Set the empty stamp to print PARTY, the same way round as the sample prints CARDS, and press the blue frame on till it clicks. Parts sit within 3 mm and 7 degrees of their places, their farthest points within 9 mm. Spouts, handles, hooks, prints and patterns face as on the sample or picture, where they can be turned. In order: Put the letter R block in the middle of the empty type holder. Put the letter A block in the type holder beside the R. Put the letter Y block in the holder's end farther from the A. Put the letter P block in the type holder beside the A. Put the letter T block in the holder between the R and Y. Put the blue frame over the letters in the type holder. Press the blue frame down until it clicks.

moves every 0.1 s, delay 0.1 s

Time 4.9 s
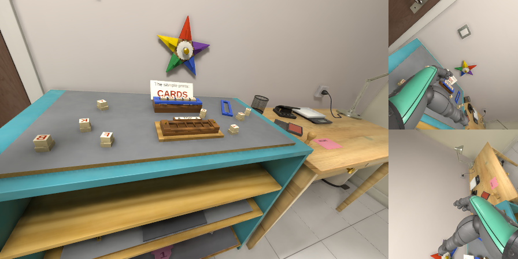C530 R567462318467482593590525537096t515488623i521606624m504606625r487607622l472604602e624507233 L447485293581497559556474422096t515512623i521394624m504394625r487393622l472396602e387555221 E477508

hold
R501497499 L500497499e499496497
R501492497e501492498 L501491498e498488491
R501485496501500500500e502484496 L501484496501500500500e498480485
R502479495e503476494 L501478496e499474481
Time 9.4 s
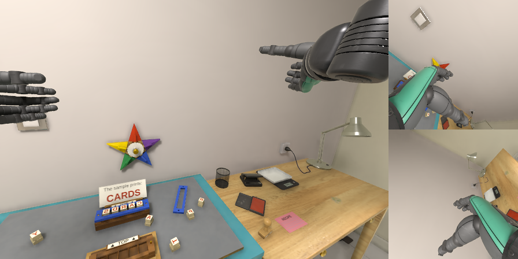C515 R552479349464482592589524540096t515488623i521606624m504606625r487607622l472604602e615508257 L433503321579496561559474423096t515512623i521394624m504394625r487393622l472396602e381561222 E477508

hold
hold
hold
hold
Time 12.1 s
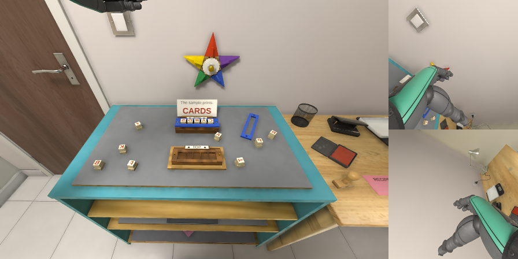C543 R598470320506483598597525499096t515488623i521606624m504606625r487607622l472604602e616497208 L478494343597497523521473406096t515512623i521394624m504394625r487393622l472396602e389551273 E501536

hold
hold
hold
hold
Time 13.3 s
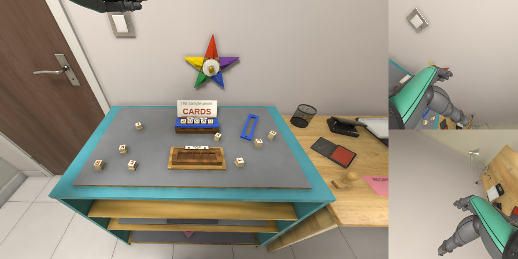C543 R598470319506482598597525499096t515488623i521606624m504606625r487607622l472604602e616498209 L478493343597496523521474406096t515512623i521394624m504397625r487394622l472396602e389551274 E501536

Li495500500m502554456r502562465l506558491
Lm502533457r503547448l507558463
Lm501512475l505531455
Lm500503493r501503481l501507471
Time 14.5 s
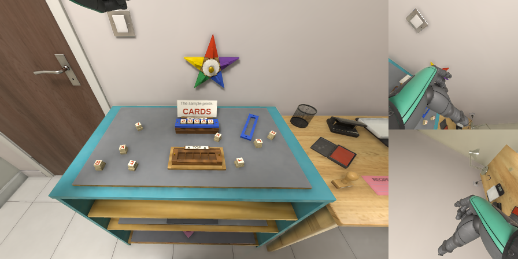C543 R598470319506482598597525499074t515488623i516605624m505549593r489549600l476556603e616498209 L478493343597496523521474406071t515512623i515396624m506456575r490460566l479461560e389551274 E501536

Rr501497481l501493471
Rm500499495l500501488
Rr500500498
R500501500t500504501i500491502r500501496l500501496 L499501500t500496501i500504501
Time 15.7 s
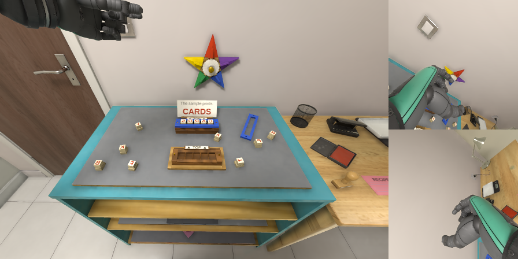C543 R595491327486504599597520513034t515512625i515579626m506544575r490540566l478539560e622509211 L468515351594522526530480407034t515486624i515418625m506456575r490460566l479461560e383552265 E501536

R495548517485489494500t500498500i500499500m500500499 L481547517498497516500t499500500i500502500m500500499r499500500l501500500
R495549517485489494500t500502500i499500500m500499500 L481548517497496516500t500501500i500501500m500500501r500500501
R496550518486489493500t501514498i501488498m500500499r500500499l500500499 L482548516497496516500t499502500m500500501r500500501l500500501
R496549518487489493500t500501500i499500500m500500499 L482548516497496516500
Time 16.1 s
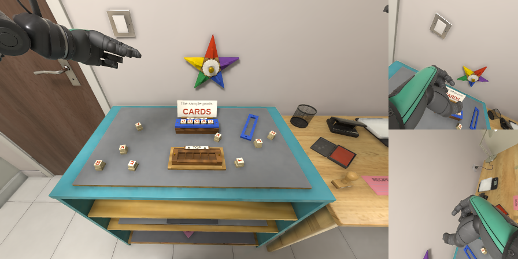C543 R592513334472526592596516525029t515515625i515576625m506543574r490540566l478539560e623511213 L460536358585544529538485409029t515484624i516423625m506456574r490460566l479461560e382553263 E501536

R496549517487489493500t499500500i500503500m500500501r500500501l501500500 L483549516497497515500t500499500
R495549517487489492500t499495501 L483549516497496515500
R495550517487490492500t500499500m500500501l500500501 L484549515496496515500
R495549517488491492500 L485548514496496514500
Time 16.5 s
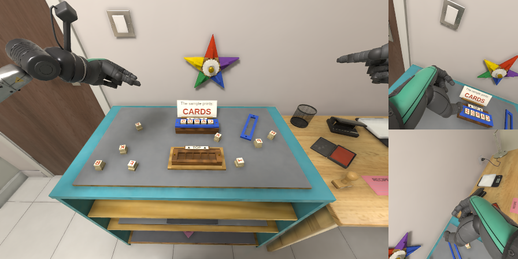C543 R590535342462547580592511538027t515517625i515576625m506543574r490540566l479539559e625515221 L452558365571563530546491412028t515483624i516423625m506456574r490460566l478461560e382555263 E501536

R495544515490491492500 L487543513496496512500
R496538514492492493500 L488539512497496511500
R498538514492493493500e503574526 L488539512497497511500
R497545515490493492500e496582529 L486545513496496513500
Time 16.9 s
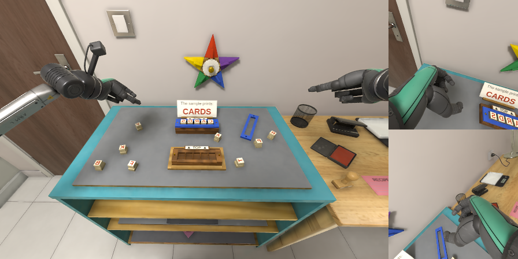C543 R588554348458562566588508548027t515517624i515576625m506543574r490540566l478539560e628535231 L446577371558576530551495414028t515483624i516423625m506456574r490460566l478461560e385559265 E501536

R494550517490492491500e489565527 L487546513496496513500
R492552518490491490500e487546524 L487544512496496511500
R493550517491491489500 L489532509497496508500
R493550516491492489500 L494522505498497506500
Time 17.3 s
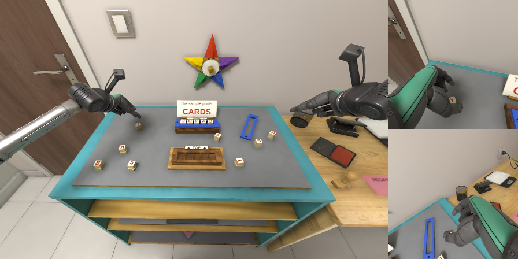C543 R586576354460577550582505557027t515517624i515576625m506543574r490540566l478539560e623557242 L439596376542586528556499417028t515483624i516423625m506456574r490460566l478461560e389563268 E501536

R494547515492493490500 L497510503499499503500
R495543513493494491500 L499504501
R496533510495495493500
R497521506497497496500
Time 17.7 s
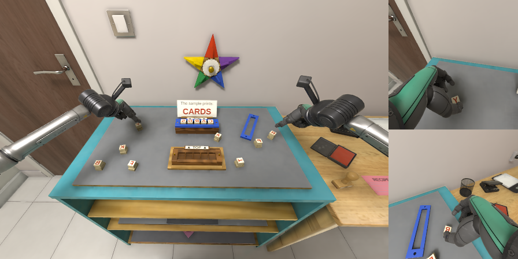C543 R584594359466586538576501565027t515517624i515576625m506543574r490540566l478539560e618564248 L438600377539588527557500418028t515483624i516423625m506456574r490460566l478461560e390564269 E501536

R499511503499498498500
hold
hold
hold
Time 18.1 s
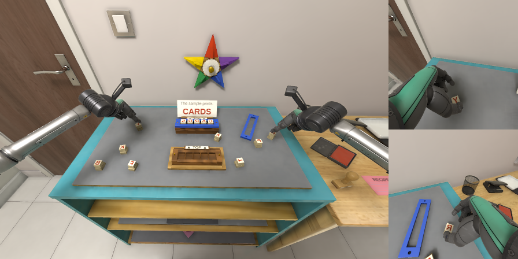C543 R583600361469588534574500567027t515517624i515576625m506543574r490540566l478539560e616567250 L438600377539588527557500418028t515483624i516423625m506456574r490460566l478461560e390564269 E501536

hold
R500504500t500503500i500498500
R500510500t500506500i500496500
R499517500500499499500i500496500
R499520501t500505500i500496500
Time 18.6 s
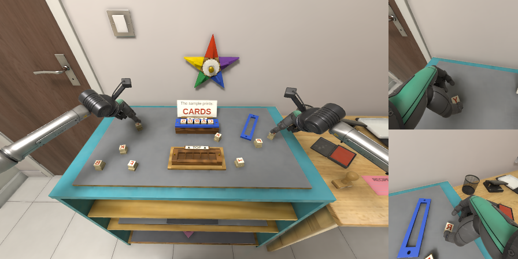C543 R583603361469589534574500567022t515521624i515574625m506543574r490540566l478539560e616568250 L438600377539588527557500418028t515483624i516423625m506456574r490460566l478461560e390564269 E501536

R499517501t500504500i500496500
R500511500t500504500i500496500
R500506499t500504500i500496500
Rt500504500i500496500
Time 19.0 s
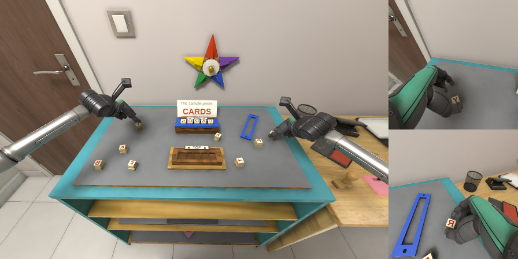C543 R583609361469589534573499568015t515526624i516569625m506543574r490540566l478539560e615569249 L438600377539588527557500418028t515483624i516423625m506456574r490460566l478461560e390564269 E501536

Rt500504500i500496500
Rt500504500i500496500
Rt500504500i500496500
Rt500504500i500496500
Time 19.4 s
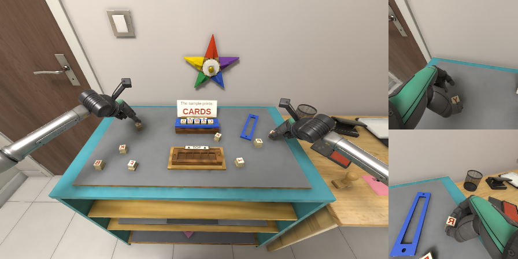C543 R583609361469589534573499568008t516531625i516565626m506543574r490540566l478539560e615569249 L438600377539588527557500418028t515483624i516423625m506456574r490460566l478461560e390564269 E501536

Rt500503499i500497499
R500499500t500508497i501492497m500500498r500500498l501500498
R499496500t501513496i502487496m500500497r500500497
R496493499499499500500t501514496i502487496m500500497r500500497l501500497
R489488496499496500500m500500497r500500497
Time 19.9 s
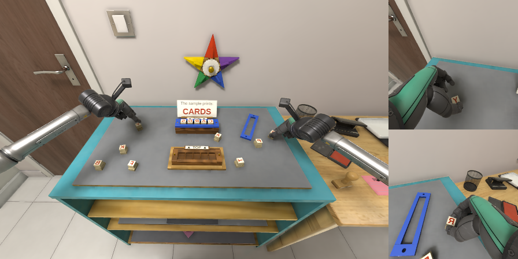C543 R583608361469589534573499568006t515532624i516563625m506543572r490540564l479539558e615569250 L438600377539588527557500418028t515483624i516423625m506456574r490460566l478461560e390564269 E501536

R480484492500494500500m500500497r500500497l501500497
R469482489500491500500m500500497r500500497
R460483486500488500500m500500497r500500497l500500498
R453486484500486501500m500500497r500500497l500500498
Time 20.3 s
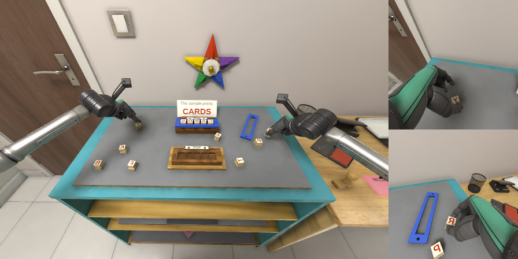C543 R572602358466589530566500575006t515533624i516563625m506544568r490540561l479539555e616568250 L438600377539588527557500418028t515483624i516423625m506456574r490460566l478461560e390564269 E501536

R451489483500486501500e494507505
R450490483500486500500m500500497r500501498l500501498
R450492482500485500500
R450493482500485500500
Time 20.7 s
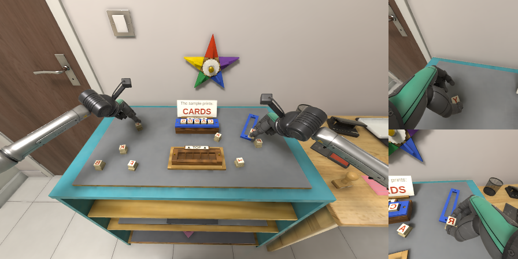C543 R551598350460589523549499587006t515533624i516563625m506544565r491540558l479540553e613571253 L438600377539588527557500418028t515483624i516423625m506456574r490460566l478461560e390564269 E501536

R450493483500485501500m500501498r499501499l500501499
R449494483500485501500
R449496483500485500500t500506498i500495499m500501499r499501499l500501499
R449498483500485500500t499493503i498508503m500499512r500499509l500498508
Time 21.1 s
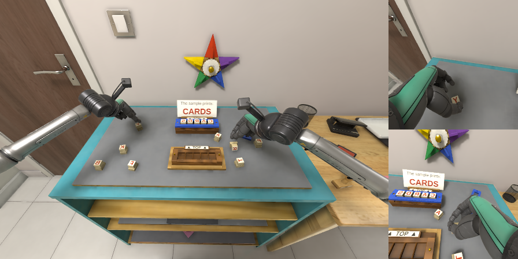C543 R529595343456589513529500596000t516542622i517554622m506545563r490541557l478541552e607575260 L438600377539588527557500418028t515483624i516423625m506456574r490460566l478461560e390564269 E501536

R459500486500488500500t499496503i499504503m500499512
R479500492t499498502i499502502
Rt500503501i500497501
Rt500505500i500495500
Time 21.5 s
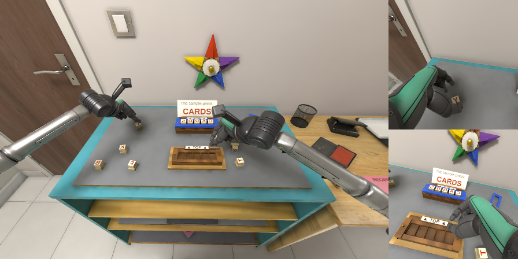C543 R516595338455589508516500599000t515538624i516558625m506544574r490540566l478539559e602577263 L438600377539588527557500418028t515483624i516423625m506456574r490460566l478461560e391564269 E501536

R500500500500500500500t500494500i500503500
R500500500t500487500i499510500
Rt500484500i499513500
hold
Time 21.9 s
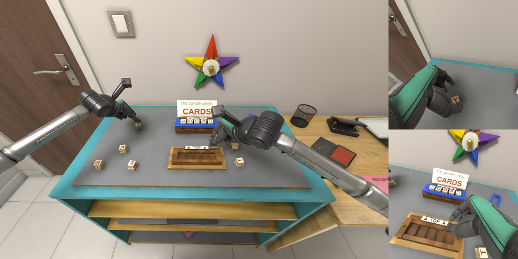C543 R516595338455589508516500599006t515532625i515562626m506544574r490540566l478539560e602577263 L438600377539588527557500418028t515483624i516423625m506456574r490460566l478461560e391564269 E501536

hold
Ri500502500
hold
hold
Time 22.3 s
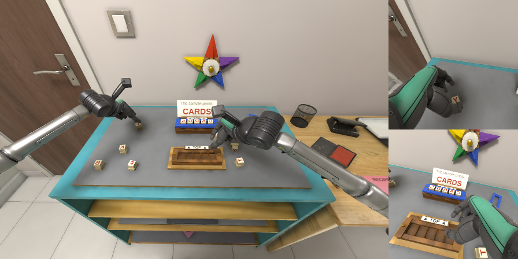C543 R516595338455589508516500599017t515524625i515569626m506544575r490540566l478539560e602577263 L438600377539588527557500418028t515483624i516423625m506456574r490460566l478461560e390564269 E501536

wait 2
R505498500 L500495500t500496500i499503500
R511496500500499500500 L500490500t500495500i499504500
R523494501500498500500 L500480500i500504500
R533493502499498501500 L500472499t500496500i500504500
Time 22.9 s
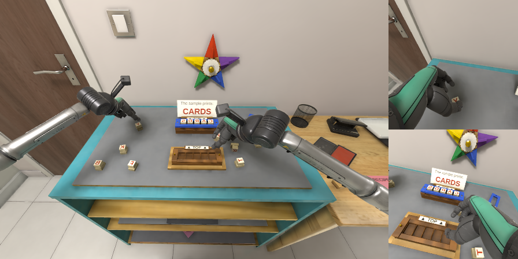C543 R521594338455589507514500599017t515524625i515569626m506544575r490540566l478539560e606574261 L438596377539588527557500418023t515479624i515426625m506456574r490460566l478461560e390563270 E501536

R544493503499497501500 L501468499t500497500i500504500
R550494503499496501500 L501470500t501490498i501510498m500500499r500500499l501500499
R554497503500496501500 L501477500t500499500i500501500m500500501l501500500
R554501503499496501500 L500485500t500492498i501508498m500500499l500500499
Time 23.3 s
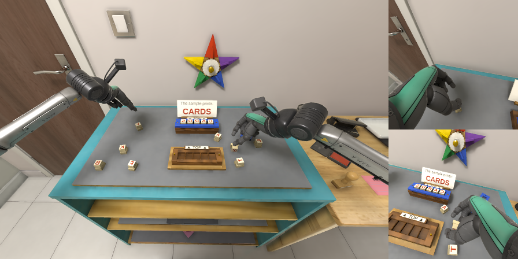C543 R541592339453588504510501600017t515524625i515569626m506544575r490540566l478539560e618563250 L438584377539588527558500418012t516472623i516434624m506457574r490460566l479461559e390559272 E501536

R553506504499497501500 L500493500t501481494i502519494m500500497r500500497l500500498
R551509504499497501500 Lt500498500i500502500m500500499r500499500l500500499
R546511503499497501500 Lt499510503i498491503m500500502r500500501l500500501
R538511502500497501500 Li498486504m500500502
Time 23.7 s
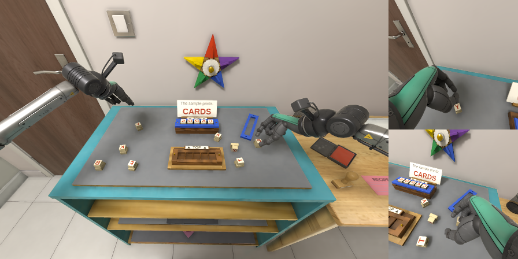C543 R562595340452588500505502600017t515524625i515569626m506544575r490540566l478539560e625553240 L438582377539588527557500418006t515468623i516438624m506457573r490460565l479461559e390559272 E501536

R526509501 Lm500500501
R516506501500499500500
R507503500
hold
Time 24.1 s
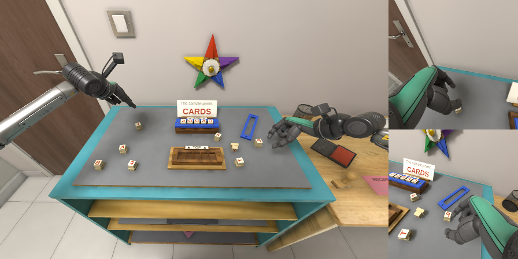C543 R570598341451587499503502600017t515524625i515569626m506544575r490540566l478539560e626550238 L438582377539588527557500418017t515476625i515431625m506457574r490460566l478461560e390559272 E501536

R500500500
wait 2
L503500500500501499500
L509500500501502496500
L518499500501503493500
L528498499501504489500e502501502
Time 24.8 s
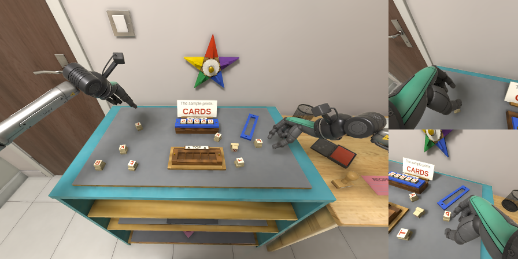C543 R570598341451587499503502600017t515524625i515569626m506544575r490540566l478539560e626550238 L441582377542586527556498417017t515476625i515431625m506457574r490460566l478461560e390560272 E501536

L538497498501506484500e503501503
L546495497502507480500e503502503
L553491495501508476500e505504504
L559486491501509471500e506504504
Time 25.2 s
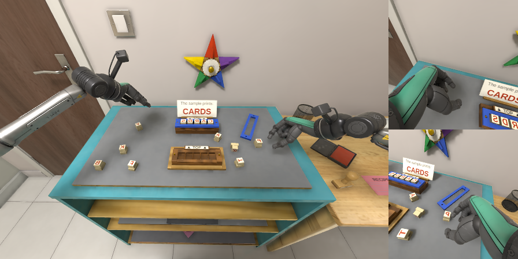C543 R570598341451587499503502600017t515524625i515569626m506544575r490540566l478539560e626550238 L459580376564573524547487412017t515476625i515431625m506457574r490460566l478461560e392560274 E501536

L563480488500509467500e506504504
L564474484497508463500e507505505
L563467482494507458500e509506506
L558460481492506454500e510506507
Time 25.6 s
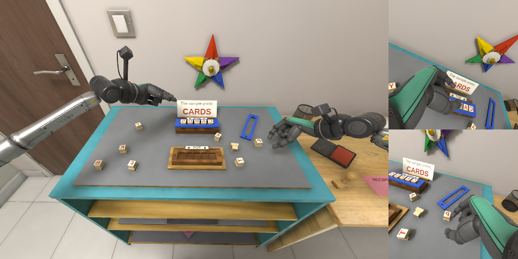C543 R570598341451587499503502600017t515524625i515569626m506544575r490540566l478539560e626550238 L487570370593533512524467409017t515476625i515431625m506457574r490460566l478461560e395563276 E501536

L551454481489505452500e510506507
L541452483485504450500e511507507
L529452488481502448500e512507507
L517457494477500447500e513507507
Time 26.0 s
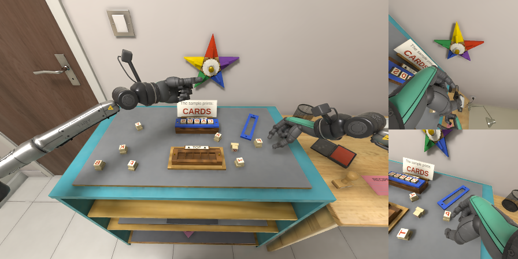C543 R570598341451587499503502600017t515524625i515569626m506544575r490540566l478539560e626550238 L507548362594466507486446417017t515476625i515431625m506457574r490460566l478461560e400565279 E501536

L506466501474498448500e514507507
L497478508471496449500e514507507
L493493513467495453500e515507508
L500503513465499458500e516504509
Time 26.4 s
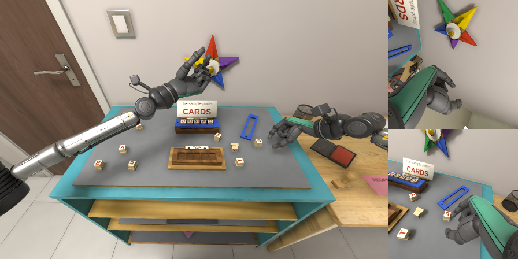C543 R570598341451587499503502600017t515524625i515569626m506544575r490540566l478539560e626550238 L507534365547419535445442440017t515476625i515431625m506457574r490460566l478461560e406568283 E501536

L510512511463504464500e517500511
L518518508463506469500e517498512
L522524504463506472500e517498512
L525528499462505475500e517497511
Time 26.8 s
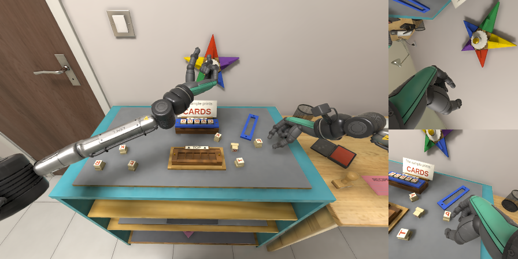C543 R570598341451587499503502600017t515524625i515569626m506544575r490540566l478539560e626550238 L510540371511436576416453472017t515476625i515431625m506457574r490460566l478461560e413567287 E501536

L527531494462505477500e516496510
L529533488463504480500e516495509
L529534483465503484500e515495509
L528532479467503487500e514495508
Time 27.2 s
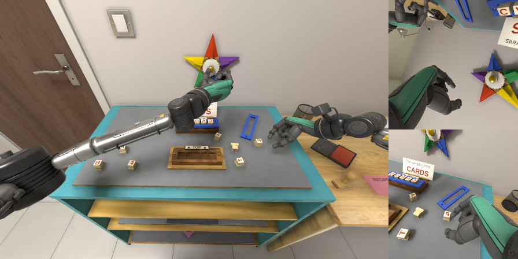C543 R570598341451587499503502600017t515524625i515569626m506544575r490540566l478539560e626550238 L521555368503483598403475498017t515476625i515431625m506457574r490460566l478461560e420566291 E501536

L526531476468503489500e513496507
L524528474470502491500e512495506
L522526473473502493500e511495506
L519522473476502495500e510496505
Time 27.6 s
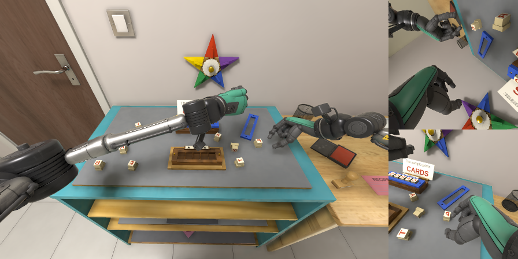C543 R570598341451587499503502600017t515524625i515569626m506544575r490540566l478539560e626550238 L532570358506527596401491509017t515476625i515431625m506457574r490460566l478461560e426564294 E501536

L516519474479501497500e509497504
L513515477482501498500e508496503
L510512480486501498500e506497502
L507508485489501499500e504498502
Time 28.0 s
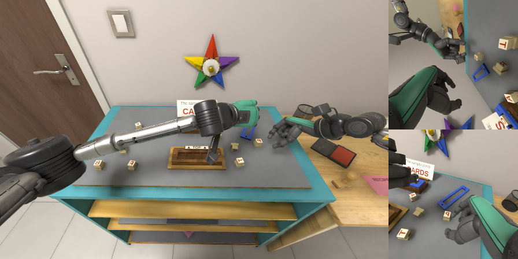C543 R570598341451587499503502600017t515524625i515569626m506544575r490540566l478539560e626550238 L538579347509553584401498512017t515476625i515431625m506457574r490460566l478461560e429563295 E501536

L504505489493500500500e503499502
L502503495496500500500
hold
hold
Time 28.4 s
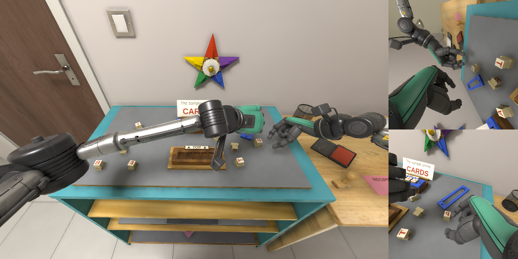C543 R570598341451587499503502600017t515524625i515569626m506544575r490540566l478539560e626550238 L540581343510560579401500512017t515476625i515431625m506457574r490460566l478461560e430563295 E501536

hold
hold
L499505500
L499512500
L499523500
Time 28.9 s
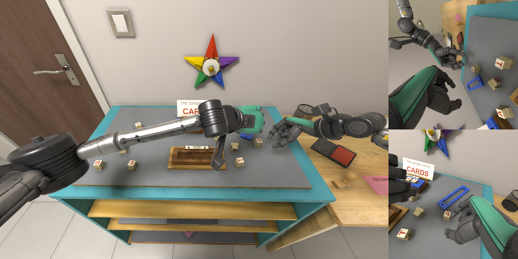C543 R570598341451587499503502600017t515524625i515569626m506544575r490540566l478539560e626550238 L540583343510560579401500513017t515476625i515431625m506457574r490460566l478461560e430564295 E501536

L500533500
L500538500
L500536499
L499527499
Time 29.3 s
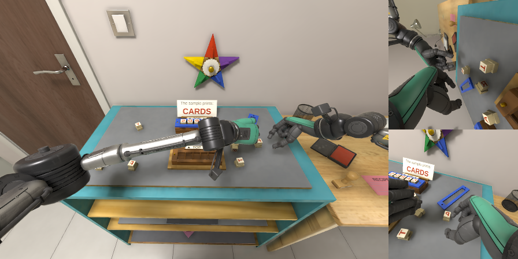C543 R570598341451587499503502600017t515524625i515569626m506544575r490540566l478539560e626550238 L540596343510560579401500513017t515476625i515431625m506457574r490460566l478461560e429571291 E501536

L499516499
L500507500
L500502500
hold
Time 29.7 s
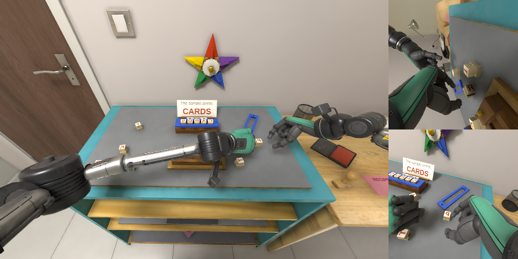C543 R570598341451587499503502600017t515524625i515569626m506544575r490540566l478539560e626550238 L540602343510560579401500513017t515476625i515431625m506457574r490460566l478461560e430573290 E501536

hold
L500501500
L499504499
L499508498
L499510497501499500500
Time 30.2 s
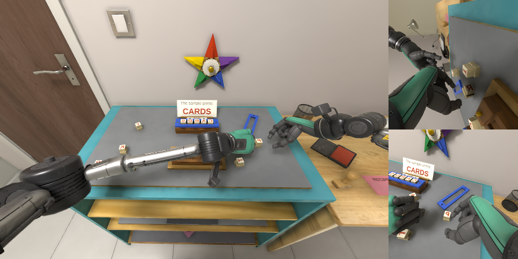C543 R570598341451587499503502600017t515524625i515569626m506544575r490540566l478539560e626550238 L540604343510560579401500513017t515476625i515431625m506457574r490460566l478461560e429574289 E501536

L499512497
L499513498
L500512499
L500510500
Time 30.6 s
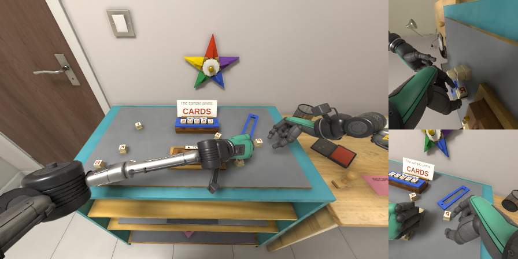C543 R570598341451587499503502600017t515524625i515569626m506544575r490540566l478539560e626550238 L539609342510560580401500512017t515476625i515431625m506457574r490460566l478461560e430577287 E501536

L500507500
L500504499
L500502499
L500500500
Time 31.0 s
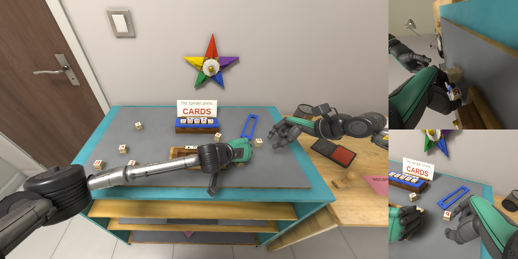C543 R570598341451587499503502600017t515524625i515569626m506544575r490540566l478539560e626550238 L539612342510560580401500512017t515476625i515431625m506457574r490460566l478461560e430578287 E501536

hold
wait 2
Lt500495500i500503500
Lt500493500i500505500
Lt500493500i500505500
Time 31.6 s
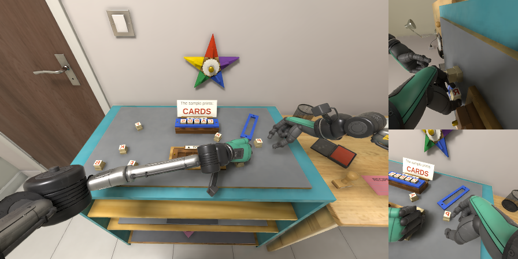C543 R570598341451587499503502600017t515524625i515569626m506544575r490540566l478539560e626550238 L539612342510560580401500512014t515474625i515432625m506457574r490460566l478461560e430578287 E501536

Lt500494500i500505500
Lt500494500i500505500
Lt501496499i501504499
Lt501491497i501509497m500500498r500500498l501500498
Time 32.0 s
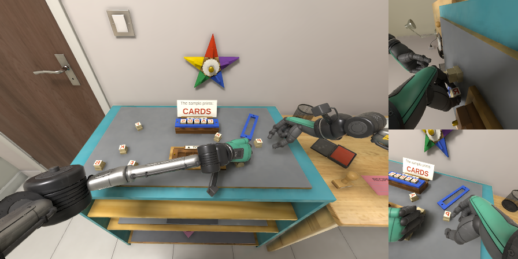C543 R570598341451587499503502600017t515524625i515569626m506544575r490540566l478539560e626550238 L539612342510560580401500512007t515469625i515436626m506457574r490460566l478461560e430578287 E501536

Lt501486495i502514495m500500497r500500497
Lt501485495m500500497r500500497l501500497
L499497500499500500500t501484495i502515496m500500497r500500497
L499493500498499500500m500500497r500500497l501500497
L498488499497497500500m500500497r500500497
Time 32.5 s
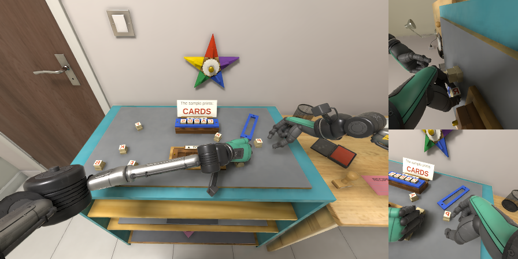C543 R570598341451587499503502600017t515524625i515569626m506544575r490540566l478539560e626550238 L539611342509560579401500512006t515467625i515437626m506456570r490460562l479461556e430577287 E501536

L497486499495495501500t502485495m500500497r500500497l500500498
L494486498491492501500m500500497r500499497l500500498
L492487498489489500500
L491489498487487500500i503515495m500500497r500499498l500499498e505494505
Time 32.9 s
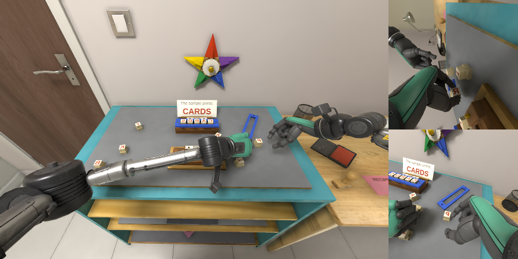C543 R570598341451587499503502600017t515524625i515569626m506544575r490540566l478539560e626550238 L537606341502568573400500503006t515467624i515437626m507456566r490460558l479461553e431575289 E501536

L491490499487486499500
L490490499487486498500
L490491499486486498500m500499498r499499499l500499499
L490490499486486498500
